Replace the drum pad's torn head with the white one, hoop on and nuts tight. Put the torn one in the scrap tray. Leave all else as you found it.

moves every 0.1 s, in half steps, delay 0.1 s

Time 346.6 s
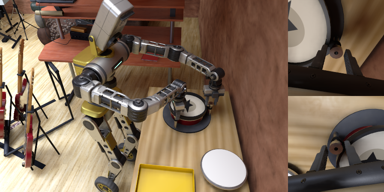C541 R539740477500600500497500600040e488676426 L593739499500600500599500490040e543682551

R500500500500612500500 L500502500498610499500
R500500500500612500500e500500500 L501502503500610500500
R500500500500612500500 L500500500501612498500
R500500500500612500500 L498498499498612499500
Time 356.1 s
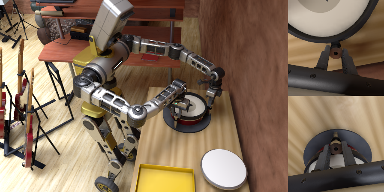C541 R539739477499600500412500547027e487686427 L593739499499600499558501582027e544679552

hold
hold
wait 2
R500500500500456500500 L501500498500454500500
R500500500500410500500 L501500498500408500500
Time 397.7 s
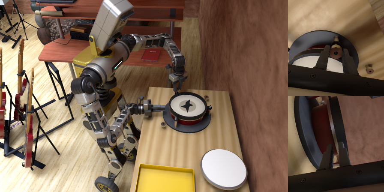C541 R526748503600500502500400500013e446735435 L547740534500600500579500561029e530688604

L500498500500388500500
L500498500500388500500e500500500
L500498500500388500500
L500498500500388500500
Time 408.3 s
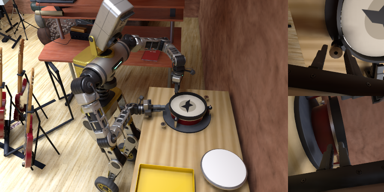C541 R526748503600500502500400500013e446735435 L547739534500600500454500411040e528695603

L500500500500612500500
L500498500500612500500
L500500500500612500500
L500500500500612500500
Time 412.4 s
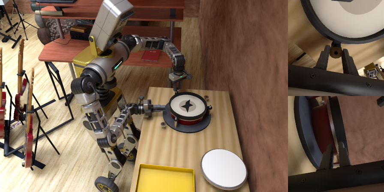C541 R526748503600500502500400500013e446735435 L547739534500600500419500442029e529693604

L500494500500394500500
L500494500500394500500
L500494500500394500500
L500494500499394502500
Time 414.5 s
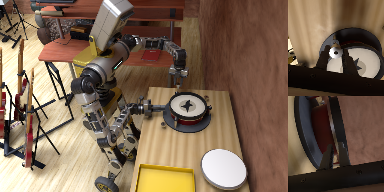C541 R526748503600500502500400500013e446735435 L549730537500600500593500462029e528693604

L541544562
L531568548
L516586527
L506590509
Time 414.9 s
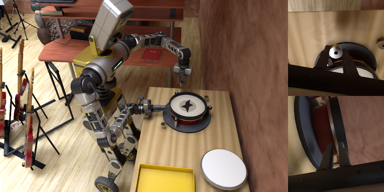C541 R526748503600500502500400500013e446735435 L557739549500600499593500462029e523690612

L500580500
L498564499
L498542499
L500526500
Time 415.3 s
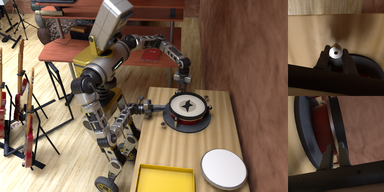C541 R526748503600500502500400500013e446735435 L558756550500600500593500462029e521695612

L500512500
L500504500500500500516
hold
hold
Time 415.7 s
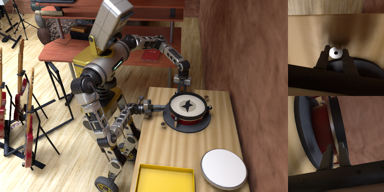C541 R526748503600500502500400500013e446735435 L558759550500600500593500462034e520696612

hold
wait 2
L500474500
L501446498500502500500
L502420497500514500500
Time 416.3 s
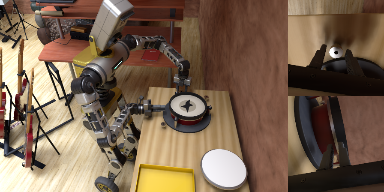C541 R526748503600500502500400500013e446735435 L557757550500600500593500462045e521696612

L504408493500530500500
L510402488500554500500
L515408481500574500495
L522434469502586501500
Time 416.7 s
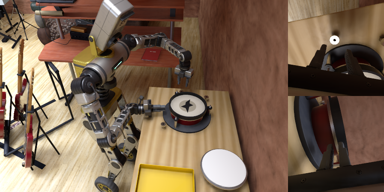C541 R526748503600500502500400500013e446735435 L559739549500600499582499442045e523691612

L529464459500590500496
L536488452500592500500
L539502451500592500500
L537506450500594500500
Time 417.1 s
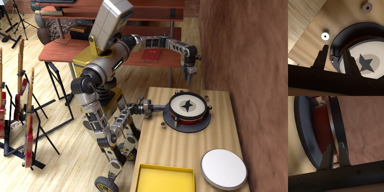C541 R526748503600500502500400500013e446735435 L565729541500600500530500405036e531690602

L537506450498592499500
L535506453499588497500
L533508457499580497500
L526518464500556500500
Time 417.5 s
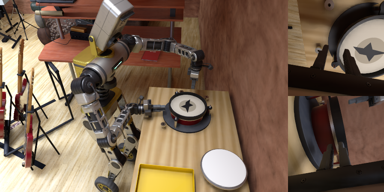C541 R526748503600500502500400500013e446735435 L572730530500600500464500407036e536691591

L518526476500532500500
L510518488500516500500
hold
L500500500498500499500
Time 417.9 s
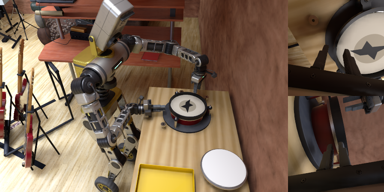C541 R526748503600500502500400500013e446735435 L577734525499600500439500421036e539692585

hold
hold
L500524500
L500546500
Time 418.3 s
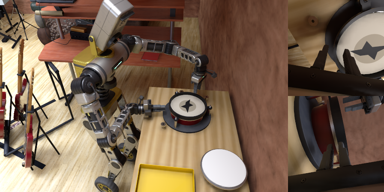C541 R526748503600500502500400500013e446735435 L577734525500600500438500421036e538692585

L500550500
L500538500
L500522500
L500510500500500500465
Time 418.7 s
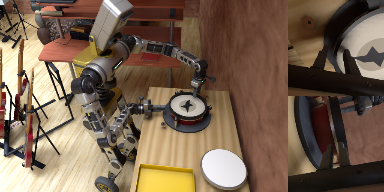C541 R526748503600500502500400500013e446735435 L577743525500600500439500421036e537695585

hold
hold
hold
hold
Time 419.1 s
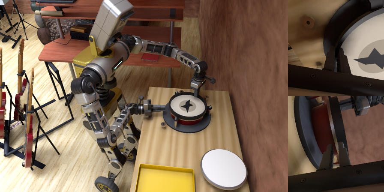C541 R526748503600500502500400500013e446735435 L577745525500600500439500421007e537695585

hold
L500486500
L500474500
L498466499
L498464499
L500456500
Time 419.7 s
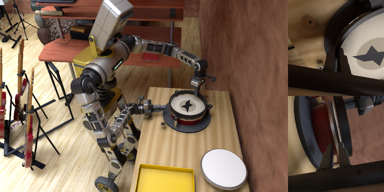C541 R526748503600500502500400500013e446735435 L577740525500600500438500421007e538694585

L501446506
L508444529
L516448556
L525464580
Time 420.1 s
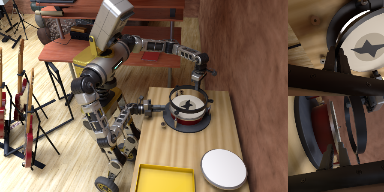C541 R526748503600500502500400500013e446735435 L577730527500600500438500421007e539690586

L527480594
L529490599
L529490599
L528488597
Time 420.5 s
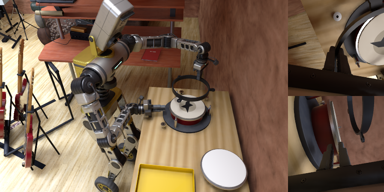C541 R526748503600500502500400500013e446735435 L583725546500600500438500421007e535685598

L528488597
L529490599
L529488599
L527488594
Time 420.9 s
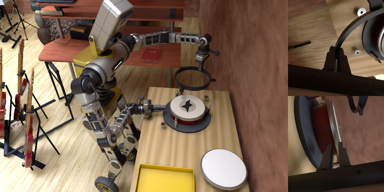C541 R526748503600500502500400500013e446735435 L589723567500600500438500421007e530682606

L525490583
L518492564
L513494546
L506496523
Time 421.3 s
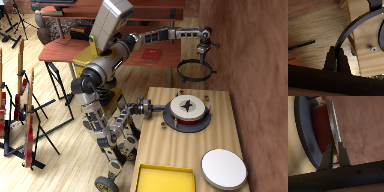C541 R526748503600500502500400500013e446735435 L594721585500600500438500421007e528679610

hold
hold
hold
hold
R522500500e518494505
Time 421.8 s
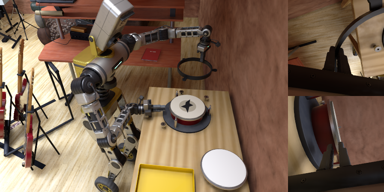C541 R526748503600500502500400500013e446735435 L595720588500600500439500421007e528679610

R542500498500502500500e528492508
R542500498
R529500500
R514500500
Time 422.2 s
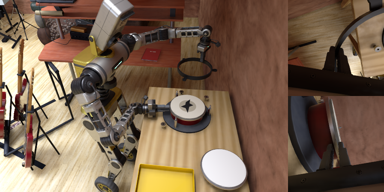C541 R533748503600500501500400500013e450734437 L595720588500600500439500421007e528679610

R504500500500500500487
hold
hold
hold
R500486500
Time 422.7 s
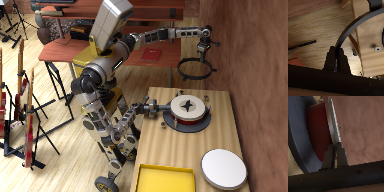C541 R534748503600500501500400500007e451734437 L595720588500600500439500421007e528679610

R500466500
R499444494
R496434483501504498500
R489442447501514498500e493490470
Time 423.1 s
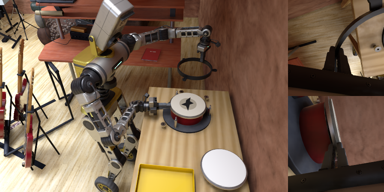C541 R534742502600500501500400500007e451733436 L595720588500600500439500421007e528679610

R482456410500526500500e481490459
R476468389498532499500e469490456
R474474386499534497500e464492460
R474480386499536497500e462492463
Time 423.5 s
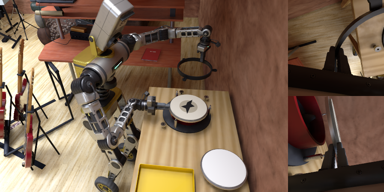C541 R530731483598501482501400500007e445731426 L595720588500600500439500421007e528679610

R474486386501538498500e464492467
R473492387500538500500e466490471
R472498389500538500500e469490475
R473500390498538499500e472490477
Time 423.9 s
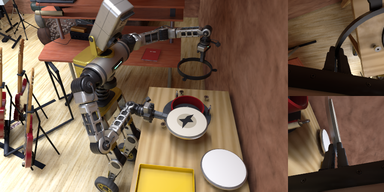C541 R525729462591501459501400500007e440729421 L595720588500600500439500421007e528679610

R472500392498538499500e474490478
R469502390500538500500e475486477
R469502390503538502500
R470506388507534504500
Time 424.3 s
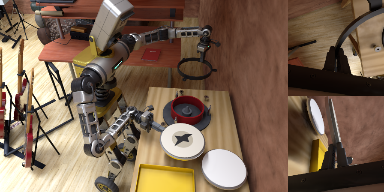C541 R519729438577501436501400500007e434726415 L595720588500600500439500421007e528679610

R470508388510530507500
R470510388513526509500e467466462
R471512391515524510500e470462462
R472512396515522510500e470462466
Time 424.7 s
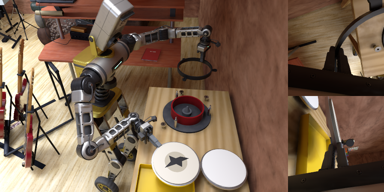C541 R512731414560510420505400492007e427721409 L595720588500600500439500421007e528679610

R473512406514520511500e472466473
R478510427511516509500e480472480
R484506447508512505500
R491502473
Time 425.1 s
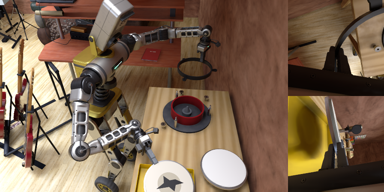C541 R507733394546523414511403480007e421714402 L595720588500600500439500421007e528679610

hold
hold
hold
R502516501503500502500
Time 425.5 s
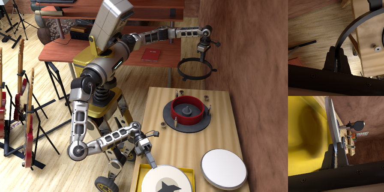C541 R506734391544525414511403478007e420712402 L595720588500600500439500421007e528679610

R502534501508500505500
R500542500511500505500
R500540500511500505500
R501532503
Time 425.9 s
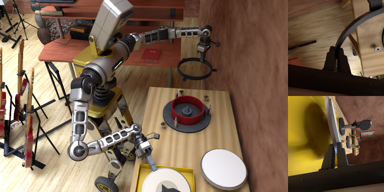C541 R506740391543532415514405472007e420713402 L595720588500600500439500421007e528679610

R499522502503500502515
R500512500
hold
R500500500
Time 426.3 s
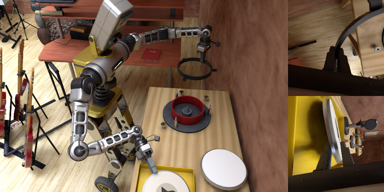C541 R506745391542535416516406469022e420715403 L595720588500600500439500421007e528679610

R500500500500500500505
R500504500507500504500
R500510500516500508505
R499518502526500512500
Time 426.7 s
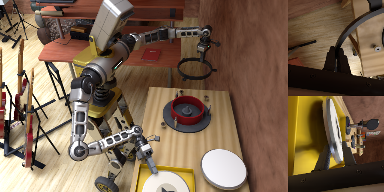C541 R506745391542538418518408466032e420714403 L595720588500600500439500421007e528679610

R497526501529500514504
R499530502529500514500
R499530502528500516500
R500530500527500513500
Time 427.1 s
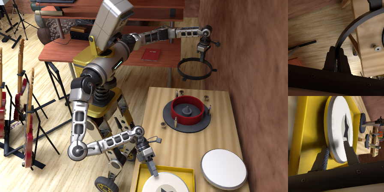C541 R506751391537558428526419448036e420713402 L595720588500600500439500421007e528679610

R500530500526500512500
R500526500521500511500
R500522500518500509503
R500514500511500505500
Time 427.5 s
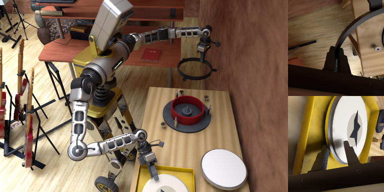C541 R506757391531573439533432435037e421712401 L595720588500600500439500421007e528679610

hold
hold
hold
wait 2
R493480515
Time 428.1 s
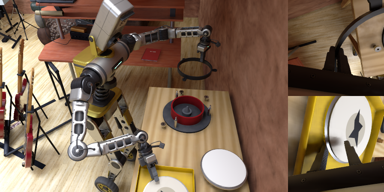C541 R506758391530576442534434433039e421712401 L595720588500600500439500421007e528679610

R487458527
R488438540497498498500
R498430547492494495500
R533442545483488486500e531504503
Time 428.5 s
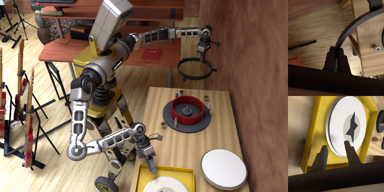C541 R504748398531574441534433434039e421711400 L595720588500600500439500421007e528679610

R568460539475482479503
R589474536470478476500
R596480536470476476508
R599484538471476474500
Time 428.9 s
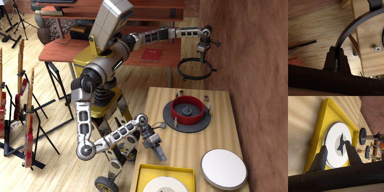C541 R519740406550556434531418453048e429714403 L595720588500600500439500421007e528679610

R600488541471476474507
R600492541472478477500
R599498542474478478503
R597510541477480480500
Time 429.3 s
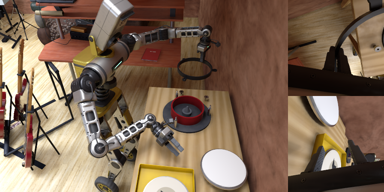C541 R543737416570529435519404478058e444720412 L595720588500600500439500421007e528679610

R593524541480484483500
R582536536485486486500e557512544
R567544529488488490500
R540546516
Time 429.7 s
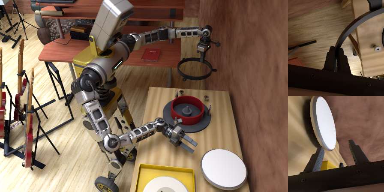C541 R559743423578514440511401491058e453722419 L595721588500600500439500421007e528679610

R515544507
R500528500
hold
hold
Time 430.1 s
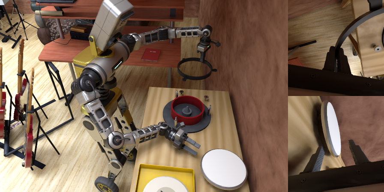C541 R562749425580512441510401493058e457724424 L595720588500600500439500421007e528679610

hold
R515504488
R529506478
R531504475
R526504479
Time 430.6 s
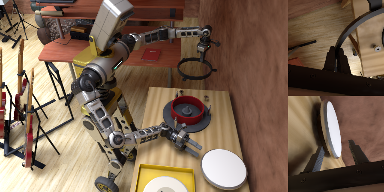C541 R565750422580512441510401493058e459723425 L595720588500600500439500421007e528679610

R521502485
R514502490
R506502494
R502500497500500500476
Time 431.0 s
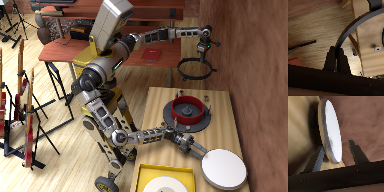C541 R570751419580512441510401493058e462722426 L595720588500600500439500421007e528679610

R500500500
R499500502500500500460
R496500502500500500466
R496500502
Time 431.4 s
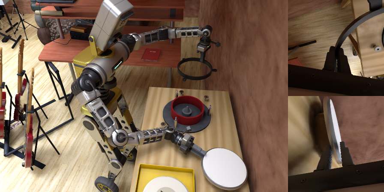C541 R570751418580512441510401493011e462722426 L595720588500600500439500421007e528679610

hold
hold
R500482500495500492500
R497464505490500486500
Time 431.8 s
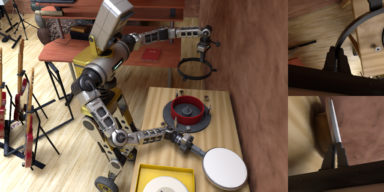C541 R570751419580512441510401493007e462722426 L595720588500600500439500421007e528679610

R483444522490496486500
R466436542492490490500e473494468
R454436556495488492500e466494464
R449442567498486496500
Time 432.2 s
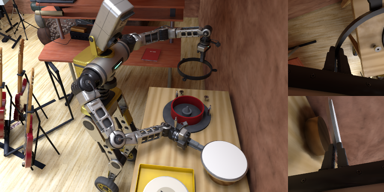C541 R566741423582502443502400499007e459722423 L595720588500600500439500421007e528679610

R447454578498482499500
R450462585498480499500
R453476591498480499500
R456488598500478500500e488510504
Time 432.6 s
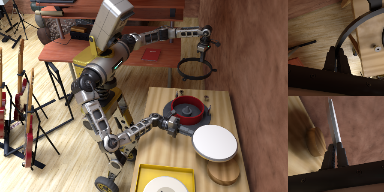C541 R555730439589500454501400500007e452722418 L595720588500600500439500421007e528679610

R457496601501476498500e490510508
R459498600501474498500
R458500602500474500500
R458500602498476499500
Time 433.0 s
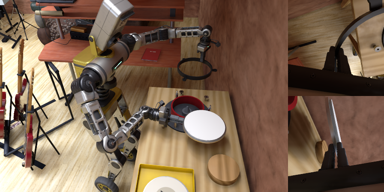C541 R546729460595500470500400500007e449725420 L595720588500600500439500421007e528679610

R460500603499476497500
R463504602500476500500e506516528
R470514602500478500500e514516533
R481524600500480500500
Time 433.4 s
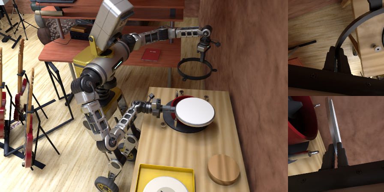C541 R537729482599500487500400500007e449729425 L595720588500600500439500421007e528679610

R492536590500482500500
R497542572500486500500
R499544542500492500500
R500540514500496500500
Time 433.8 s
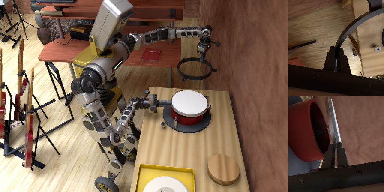C541 R534736501600500500500400500007e451733435 L595720588500600500439500421007e528679610

R500524500
R499508497
hold
hold
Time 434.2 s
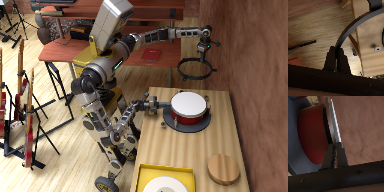C541 R534742503600500502500400500007e451734436 L595720588500600500439500421007e528679610

R497508498
R492518497
R494522498
R498520499
